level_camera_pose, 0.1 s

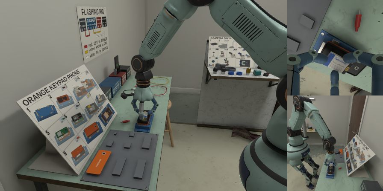R -3 446 761, 0 100 0, 18 0 98, 36, tips 0 -25 132, 23 13 133, -23 12 133. Base. Camera 496, 0 41 91, 100 1 0
R499611440500600500518500598036t500500500i500500500m500500500 B500500500

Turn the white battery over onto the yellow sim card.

R499613440500600500517500598021t500500499i496500498m503499498
